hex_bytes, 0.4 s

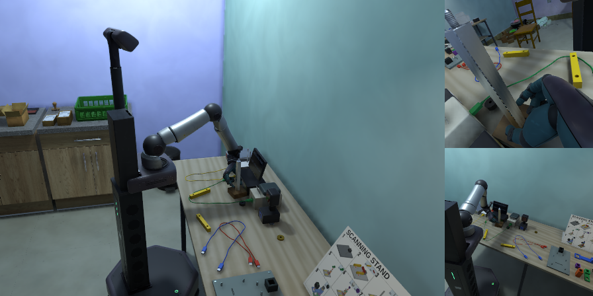R 105 1035 1710, 48 57 -66, -81 0 -59, 23, tips 15 21 124, 15 73 126, 6 43 74, -10 40 66, -21 39 60. Base. Camera 1096, 1 43 90, 100 -2 0

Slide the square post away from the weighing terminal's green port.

8017F881F800800800C43800800800800800800800800800800800800800800800800800800
